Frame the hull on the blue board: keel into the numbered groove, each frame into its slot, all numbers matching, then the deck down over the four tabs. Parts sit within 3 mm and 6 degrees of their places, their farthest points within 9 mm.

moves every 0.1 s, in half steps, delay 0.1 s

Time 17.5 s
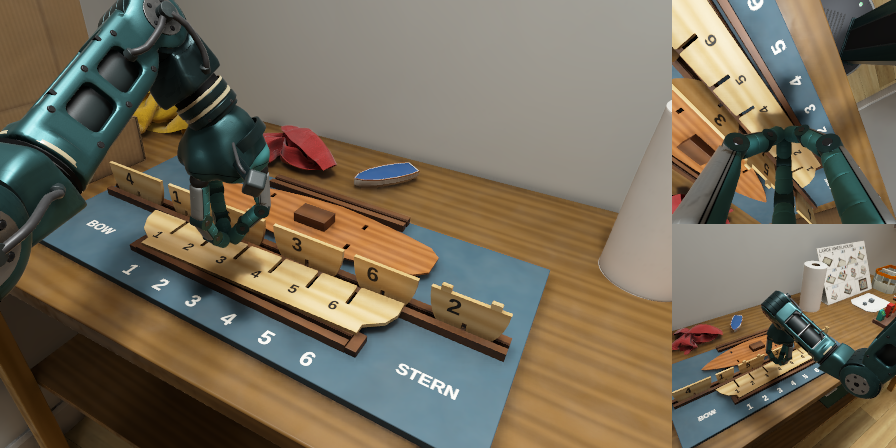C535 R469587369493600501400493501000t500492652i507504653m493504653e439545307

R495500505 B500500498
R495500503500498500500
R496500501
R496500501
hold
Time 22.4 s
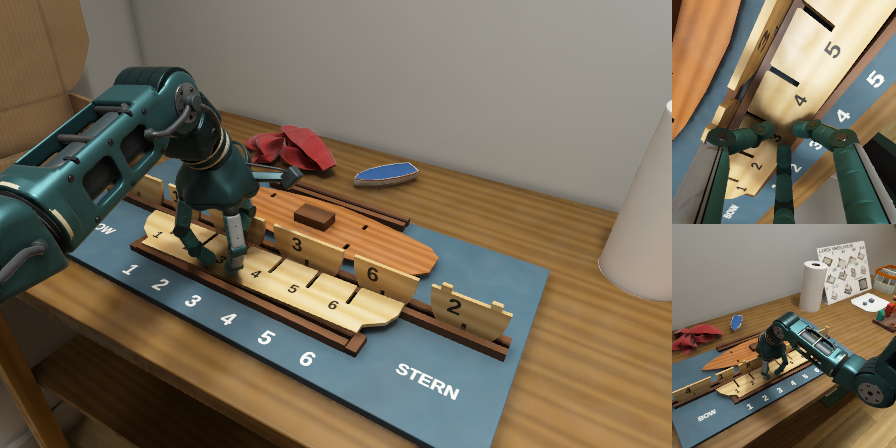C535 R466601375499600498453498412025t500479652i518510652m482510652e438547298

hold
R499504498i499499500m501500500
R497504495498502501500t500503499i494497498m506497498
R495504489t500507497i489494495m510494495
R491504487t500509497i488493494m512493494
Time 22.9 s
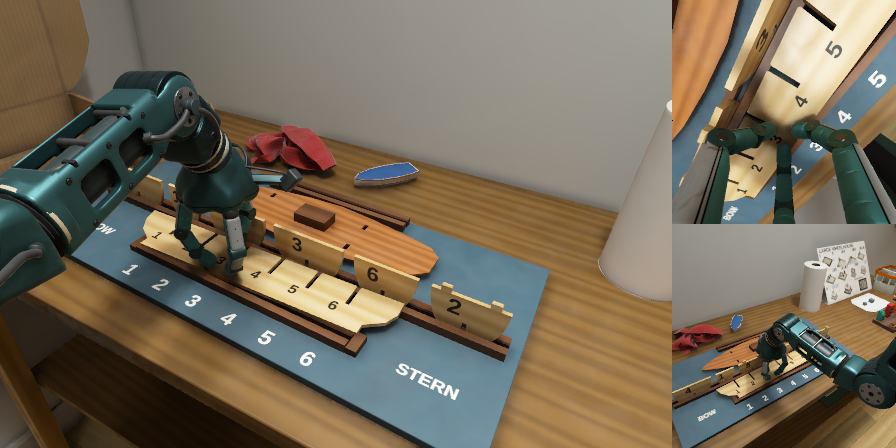C535 R466602375499600498452498412020t500481651i515509651m485509651e438547298

R491502487500502500500t500497502i504503502m496502502
R493500486
R493500486500502500500
R494502487t500494503
R494504487498502501500
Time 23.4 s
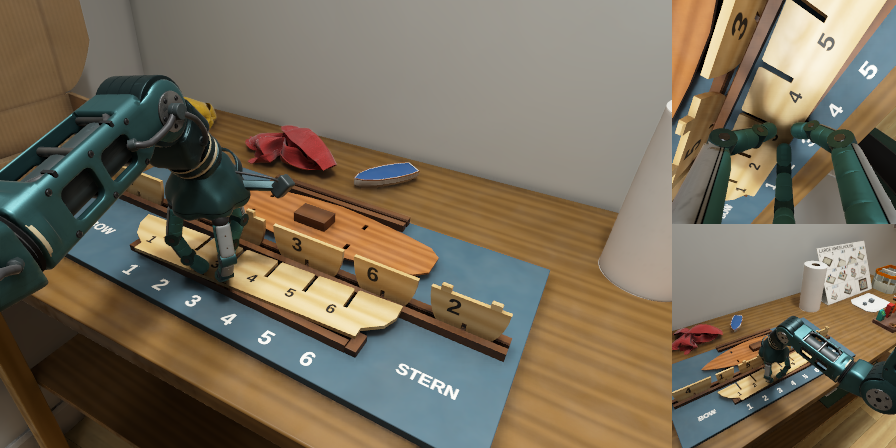C535 R464602371499600499451499413022t500481652i516509652m484509652e436547294

R493506486
R490506485498502501500
R490508485
R493508486496502502500
R495508489t500501500
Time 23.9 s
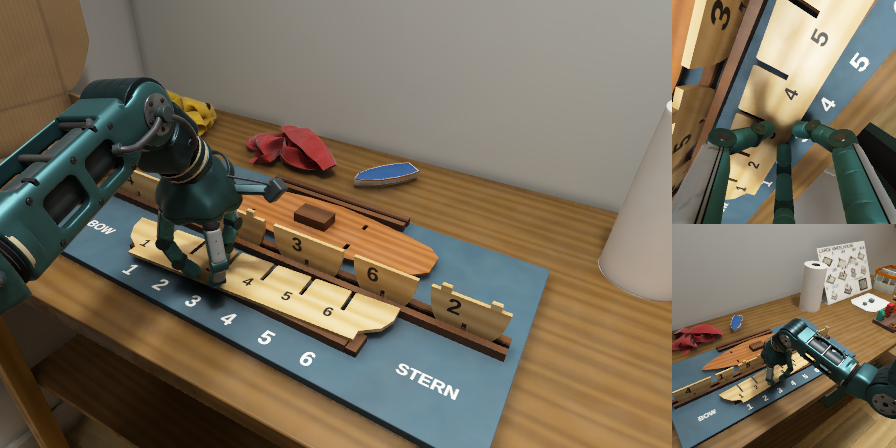C535 R462601369499600499450499414025t500478653i517510652m483510652e435548291

R497506495
R498502496
R501496497t500501499
R509490500500500500500
R521484505504500498500t500498499i502501500m497501500
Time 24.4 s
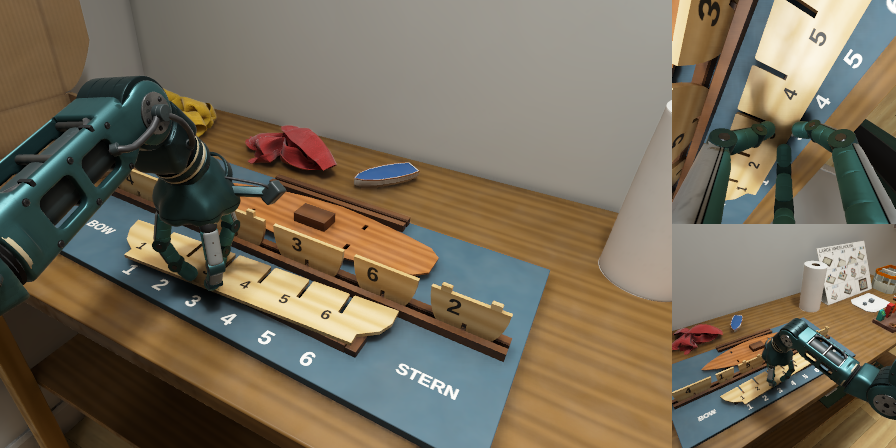C535 R461601367499600498449497414024t500479653i517510652m483510652e435548290

R525488505t500492500i507504500m493504500
R523496506501500497500t500487500i512507500m488507500
R515500504501500497500t500484500i515509500m485509500
Rt500483500i516509500m484509500
Rt500482500i517510500m483510500
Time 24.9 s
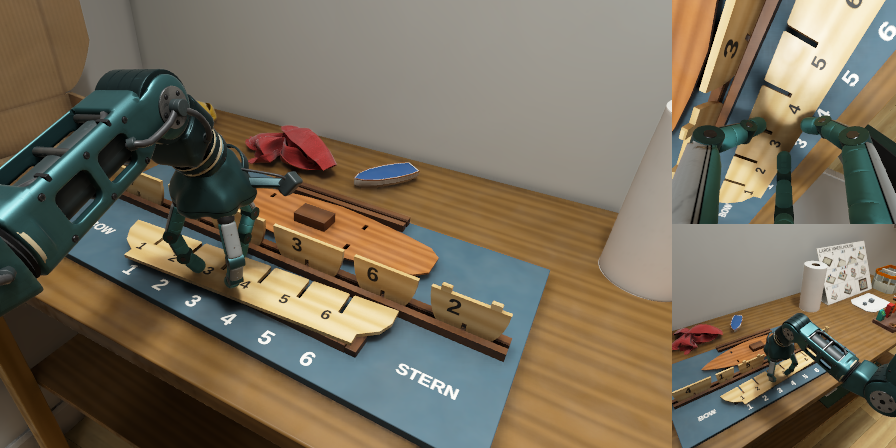C535 R467599369500600500449500414053t500465652i530517653m470517652e436548292

Rt500484500i515509500m485509500
hold
hold
hold
R496502497t500498500i502501500m498501500
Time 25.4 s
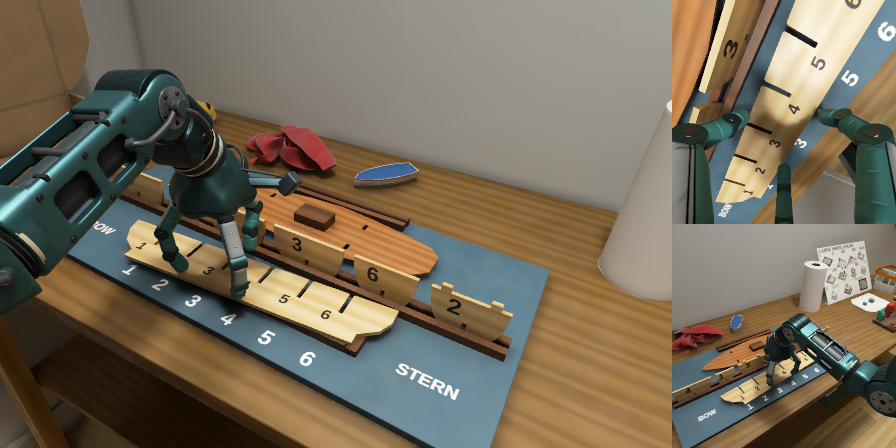C535 R467599369501600500449500414091t500446652i546527653m454527653e436548291

R495504494t500492500i507504500m493504500
R496504491t500487500i511506500m489506500
R496504493t500484500i514508500m486508500
R495506494t500488500
R496508496
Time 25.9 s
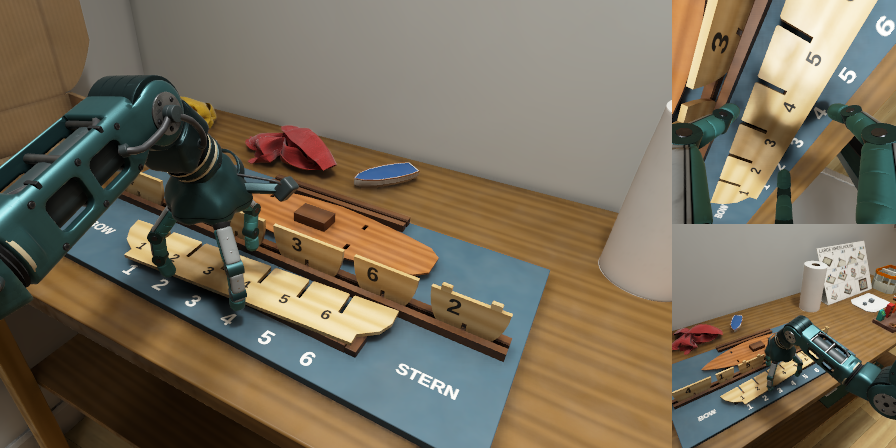C535 R465600367501600500449500414119t500432653i558534653m442534653e435548290

R498514496
R499518498
R499516498501502502500
R500514500
R500508500500500500500
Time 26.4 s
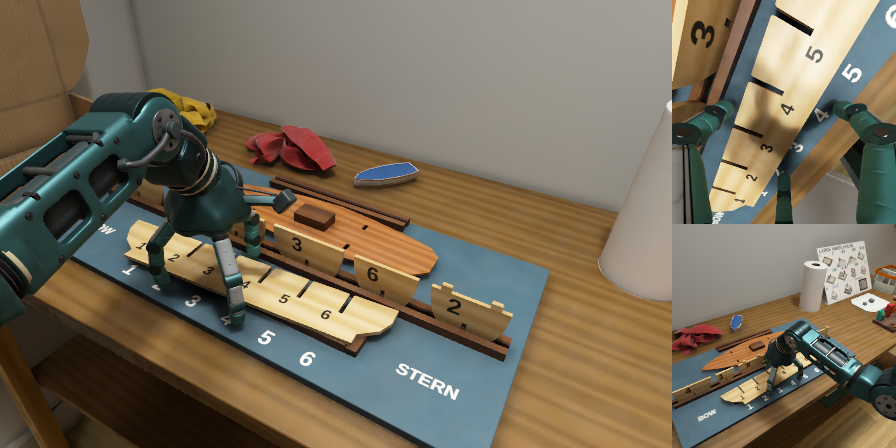C535 R465604366500600500449500414127t500428653i562536653m438536653e435548289

hold
R500500500
Rt500505500i498499500m502499500
Rt500511500i493496500m507496500
Rt500513500i490494500m510494500
Rt500505500i499500500m501500500
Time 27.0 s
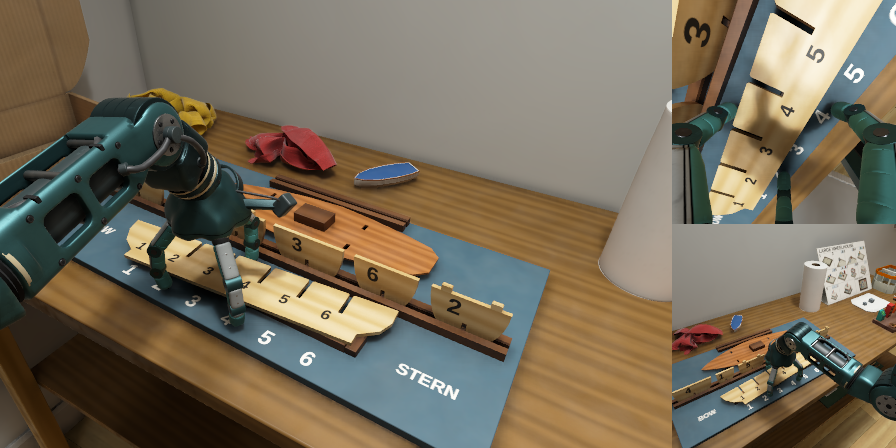C535 R465604366500600500449500414117t500434653i558534653m442534653e435548289

Ri497498500m504498500
Rt500503501i493496501m508496501
Rt500507500i488493500m512493500
Rt500508500i489494500m512493500
R500498500i494497500m508495500
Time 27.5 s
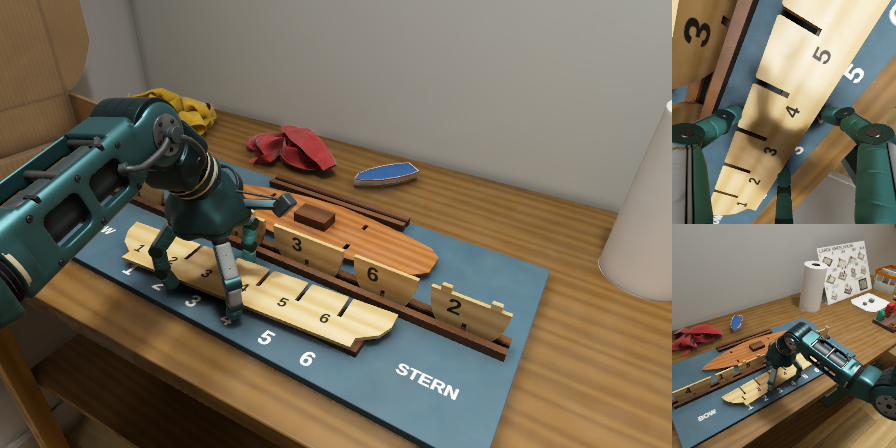C535 R465604366500600500449500414101t500439653i548527653m448530653e435548288

R501492502i499500500m506496500
R501486502t500504500i503502500m504498500
R503482505t500503500i504502500m503498500
R505482506t500504500i502501500m505497500
R507486510t500508500i496498500m510494500
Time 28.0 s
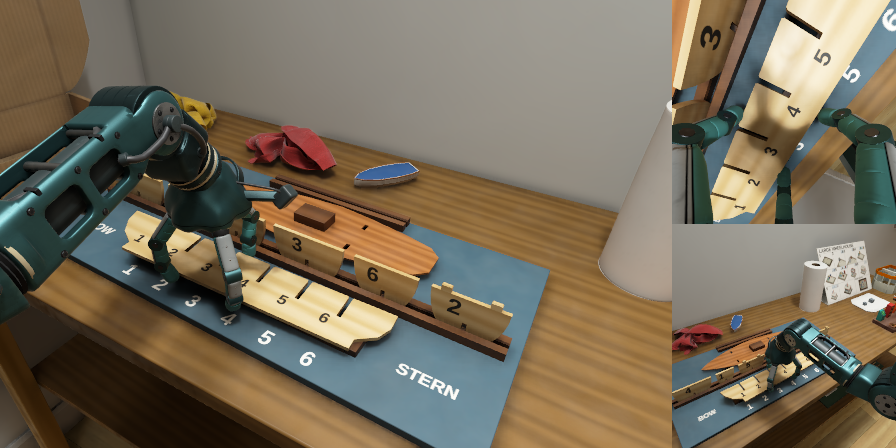C535 R465601367500600500449500414100t500439653i547527653m448530653e435548289

R508492512t500510499i492496499m513493499
hold
Rt500513500i492495499m515491499
Rt500513500
hold
hold
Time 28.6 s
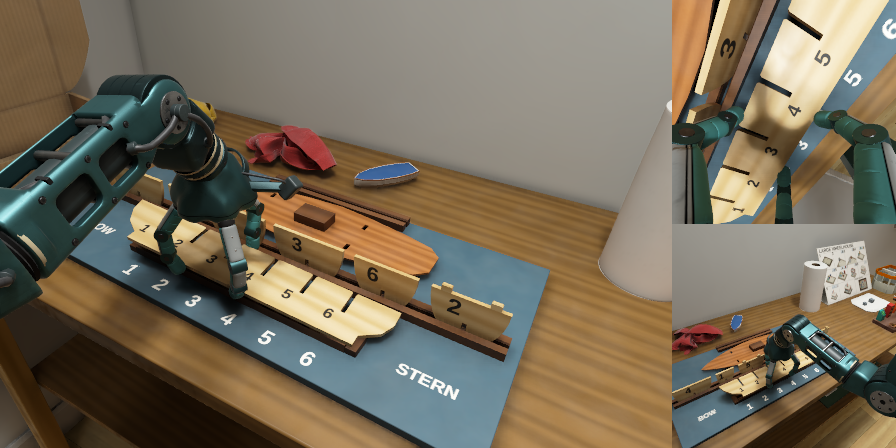C535 R467600369500600500449500414093t500441652i541524652m450529652e436548291

R495504498500502500500
R489506496500504500500
R488508495500506500500
R488510493
R488512493501504502500
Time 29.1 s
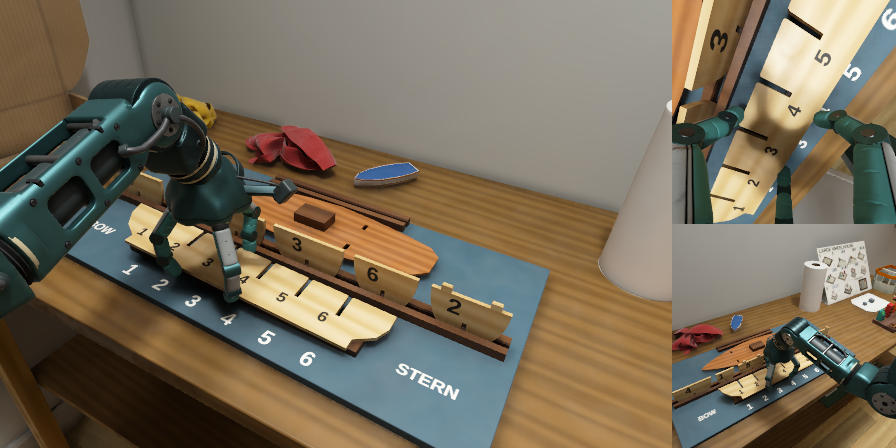C535 R465601368501600500446500416093t500441652i541524652m450529652e435548290

R491512495501504502500
R495512498
R497510499501502502500
R498506501
Rt500510500i497498500m510494500
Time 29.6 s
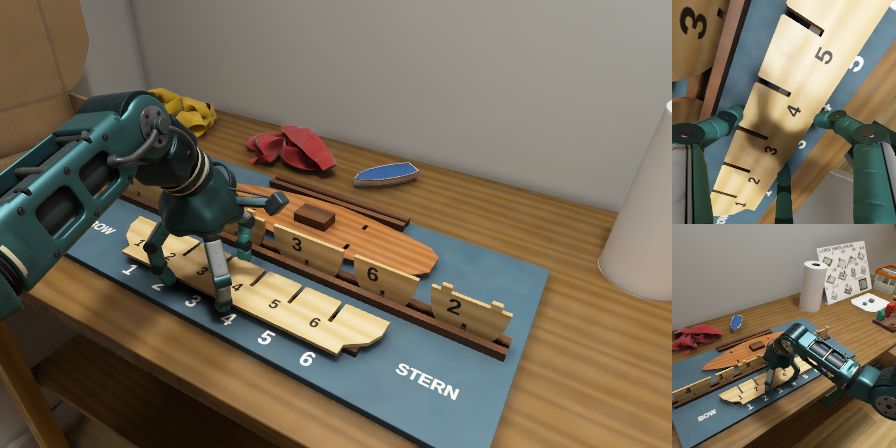C535 R463604367501600500444500417093t500440653i541524652m451529653e435548289

Rt500504500i499499500m503498500
Rt500499500i501500500m499500500
Rt500499500i501501500m499501500
Rt500499500i502501500m498501500
Rt500498500i503502500m498501500
Rt500495500i508504500m495503500
Rt500490500i516509500m490506500
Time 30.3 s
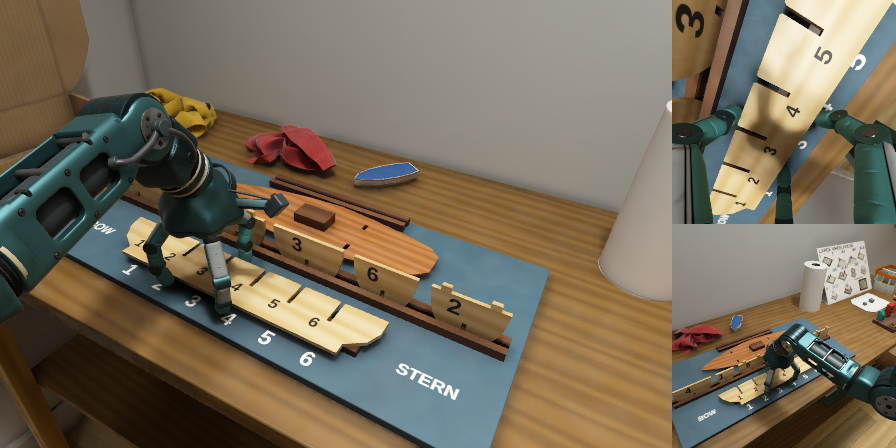C535 R463604367500600500444500417098t500437652i542525652m448530653e435548289

Rt500490500i517510500m490506500
Rt500496500m495503500
Rt500501500
Ri502501500
hold
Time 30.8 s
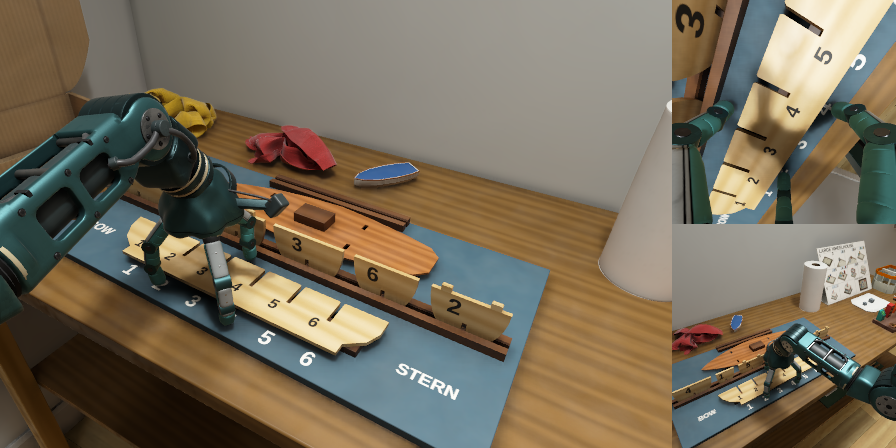C535 R463604367500600500444500417124t500429653i561535652m439535653e435548289

hold
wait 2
R500492500
R502482499
R508480503500496500500
R512486507500494500500
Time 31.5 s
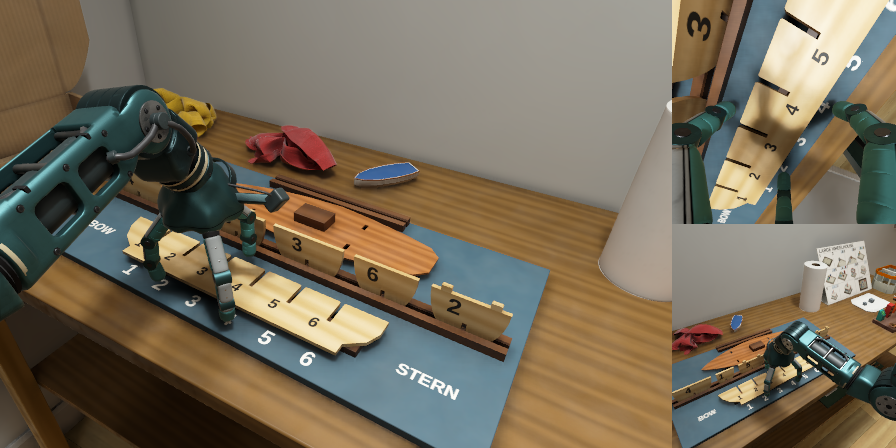C535 R463602367500600500445500417124t500430652i561535652m439535653e435548289

R515492508500494500500
R515496508500494500500
R510498506
R504498503500498500500
hold
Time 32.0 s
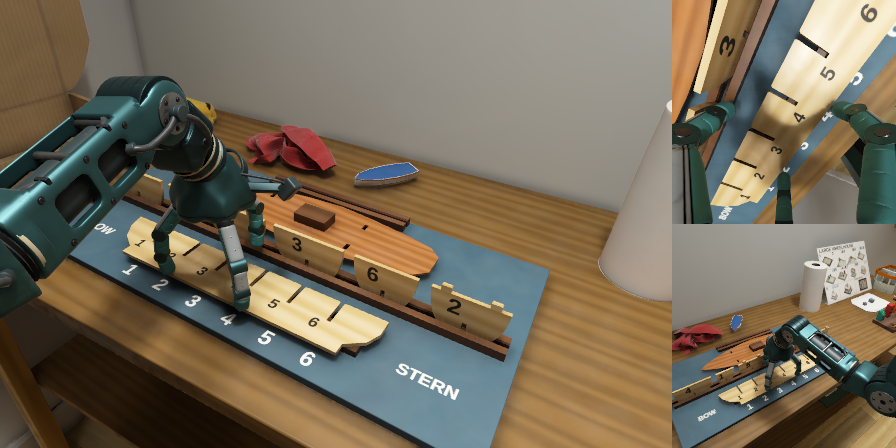C535 R466600369500600500449500414124t500430652i561535652m439535653e436548291

hold
Rt500503500i498499500m501499500
Rt500508500i493496500m506496500
Rt500512500i490494500m509495500
Ri490494500m509495500
Rt500506500i491495500m509495500
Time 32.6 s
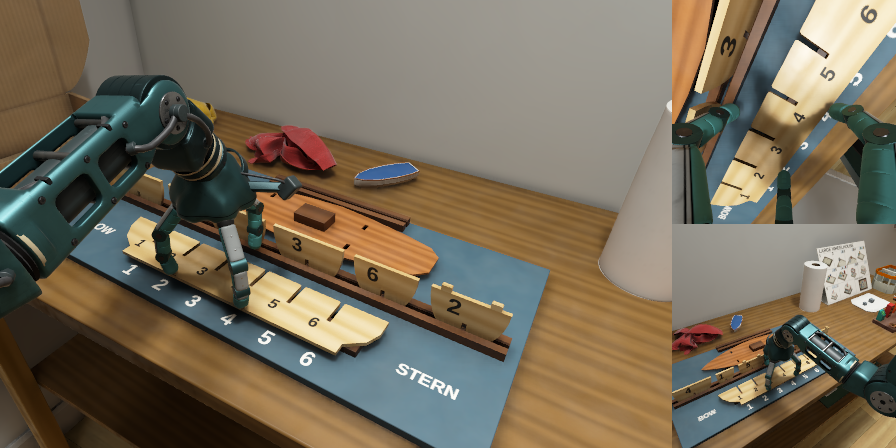C535 R466600369500600500449500414112t500437653i556532652m444532653e436548292

Rt500503500i496497500m503498500
Rt500504500i496498500m504498500
Rt500496500i497498500
Rt500500501i491495499m508495499
Rt500501500i499500500m502499500
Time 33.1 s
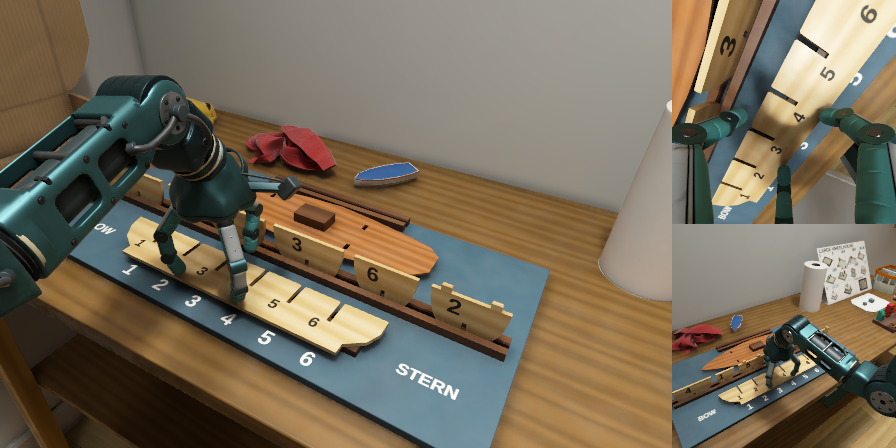C535 R466600369500600500449500414095t500444653i547527652m452528653e436548291

Ri499499500m502499500
Rt500504499i504502500m498501500
R500502500
R500506500i502501500
R500510500
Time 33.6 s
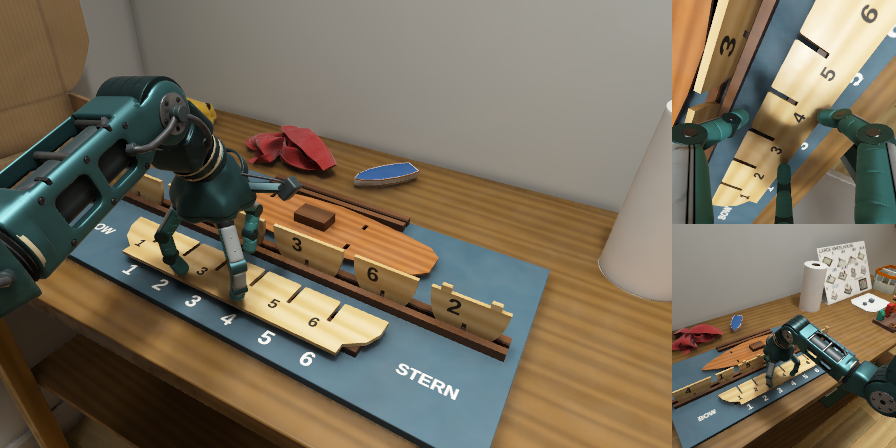C535 R466601369500600500449500414090t500446652i546526652m454527652e436548291

R499510498
R499508498
R499508498
R499508498
R500508500
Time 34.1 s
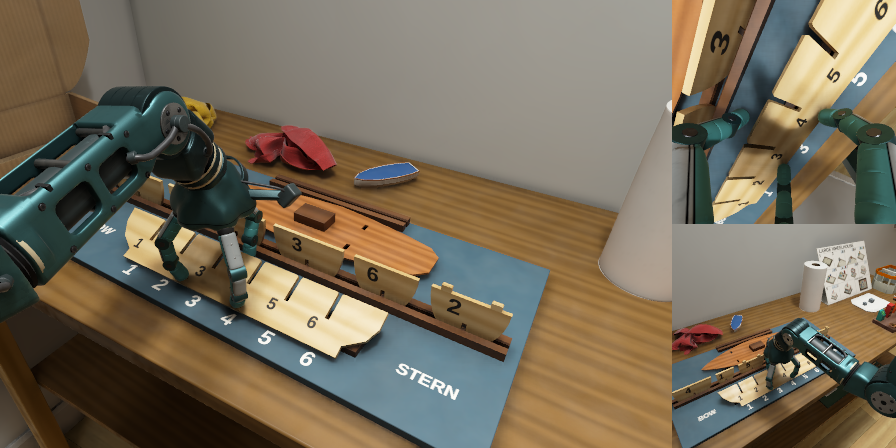C535 R466603369500600500449500414090t500446652i546527652m454527652e436548291

R500506500
R501504502
hold
Ri500500501
hold
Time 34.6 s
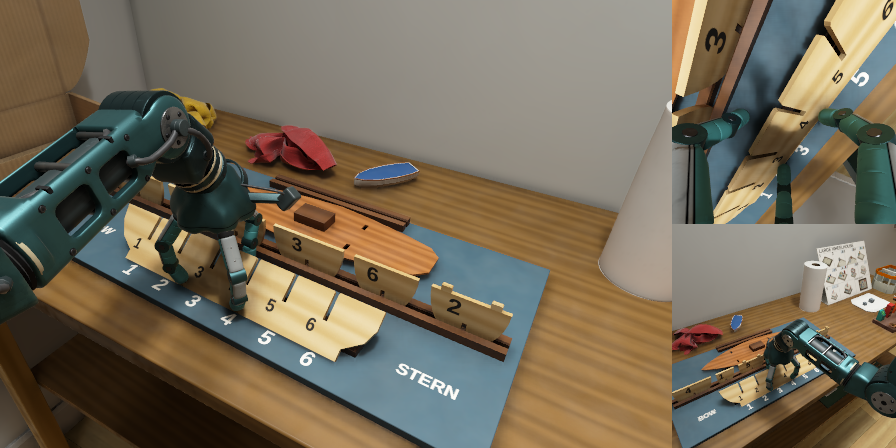C535 R466604369500600500449500414091t500446652i546527652m453527652e436548291

Rm500500501
hold
hold
hold
hold
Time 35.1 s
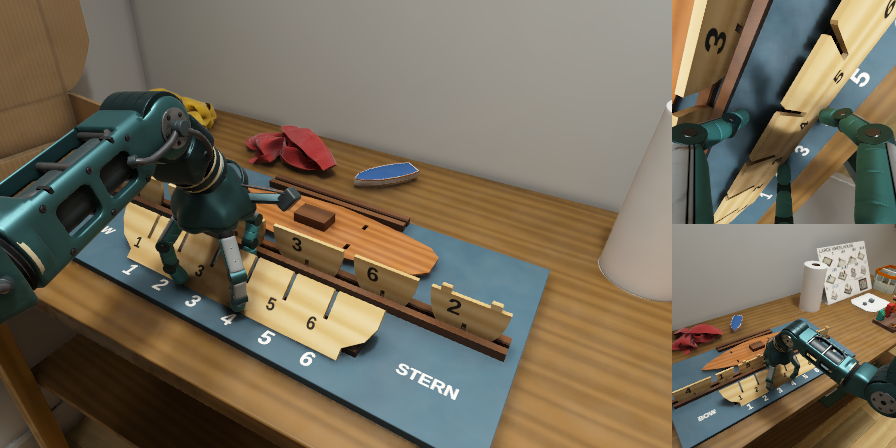C535 R466604369500600500449500414092t500446652i547527653m453527653e436548291

R499500498t500503501i497498500m503498500
R498500496t500504500i496498499m504498499
R498500496t500508500i491495499m509495499
R498500496t500507499i491495499m509495499
R498500496t500510499i488493499m512493499
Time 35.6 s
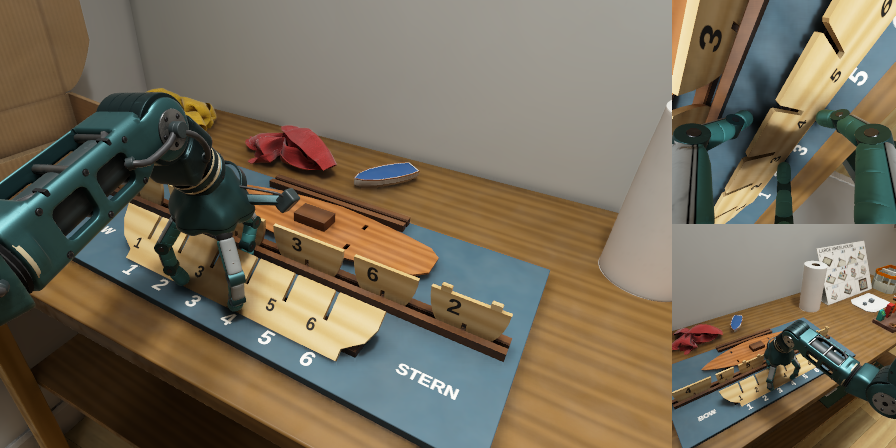C535 R466604368500600500449500414081t500452652i542524652m458524652e435548290

R498502496i492495499m508495499
R498502496t500509499i490494498m510494498
R499500498i493496499m507496499
R499496498t500507499i492496499m508496499
R500494500t500505500i495497500
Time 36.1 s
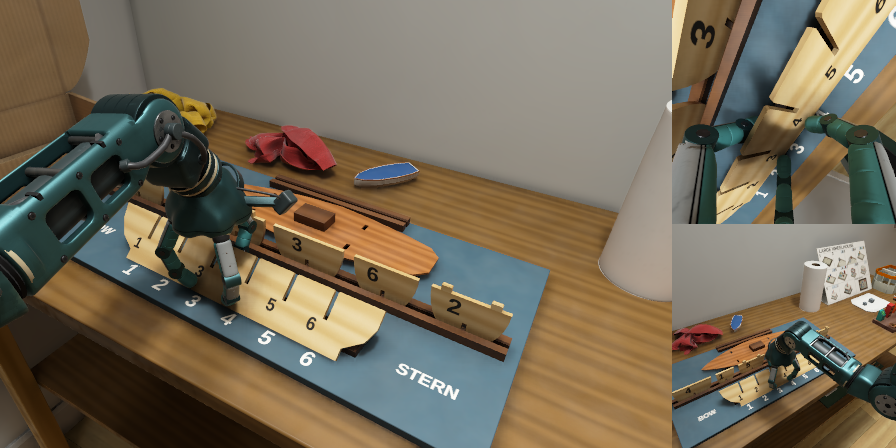C535 R465604367500600500449500414055t500464651i531518651m469518651e435548289

R499490498t500508499i492495498m508496498
R498486496
R498484496t500507499i493496499m507496499
R498484496t500503501i498499501m502499501
R498484496t500504500i496498500m504498500
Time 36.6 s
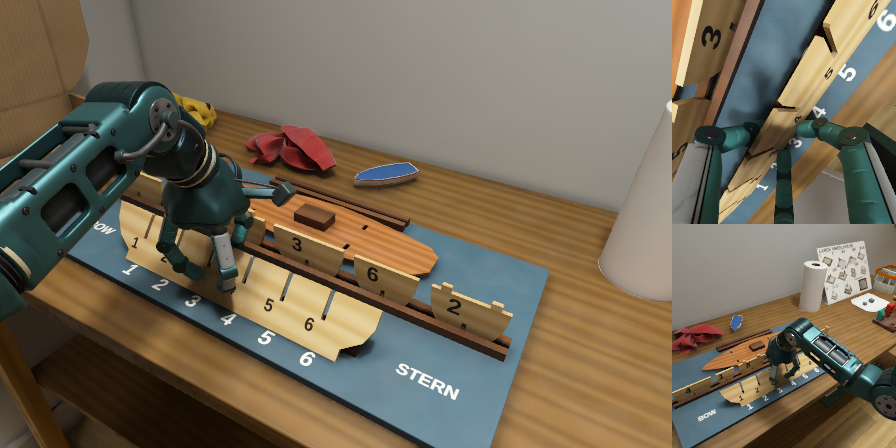C535 R465600366500600500449500414034t500473650i521512649m478512649e435548289

R498484496i498499500m502499500
R498486496t500505499i495497499m505497499
R496488497t500503500i498499500m502499500
R496490496t500505499i496498499m504498499
R497490495t500502500i499499500m501499500
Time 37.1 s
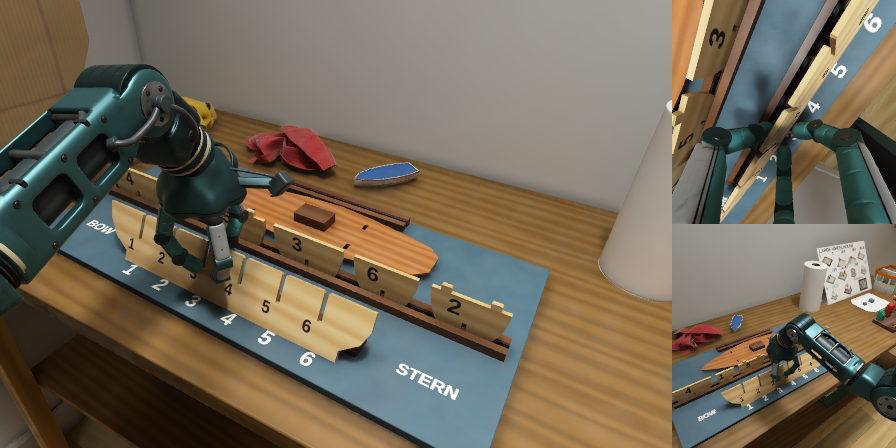C535 R464597365500600500449500414025t500478650i517510649m482510649e434548288

R497490495t500504499i496498499m504498499
R496492493t500501501i499499501m501499501
R496494491t500503499i497498499m503498499
R496494491t500498503i503502504m497502504
Rt500500502i502501503m498501503
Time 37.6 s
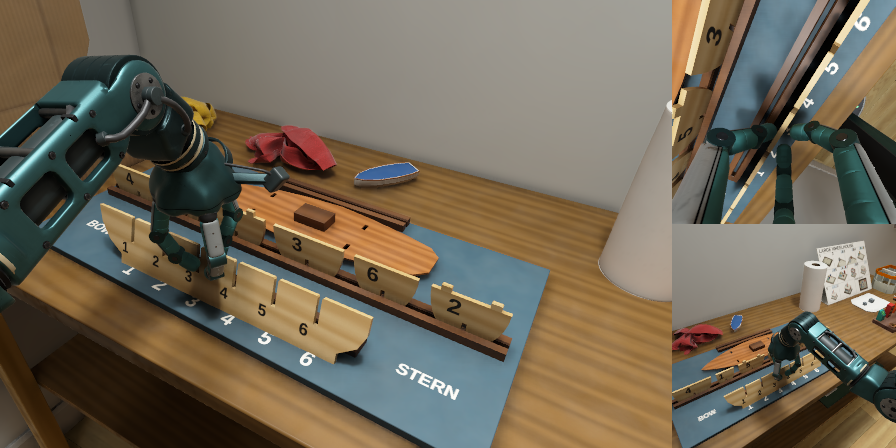C535 R463594363500600500449500414018t500482650i514508649m485508649e434548286

R499498498i501501503m499501503
Rt500502499i498499499m502499499
Rt500501500i499500500m501499500
Rt500502499i497498499m503498499
Rt500505498i494496497m506496497
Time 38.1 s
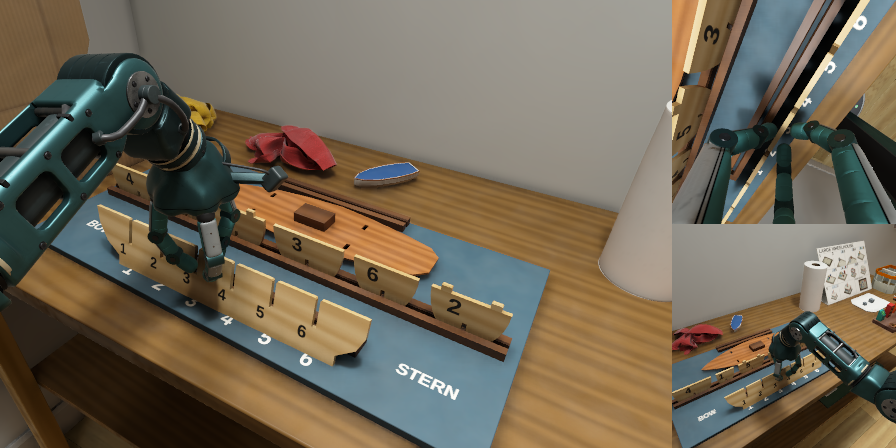C535 R463594363500600500449500414020t500482652i516509652m484509652e434548286

Rt500508497i490494495m510494495
Rt500500501i500500501m500500501
Rt500496502i506503503m495503503
Rt500495502i508504504m492504504
Ri505503502m495503502
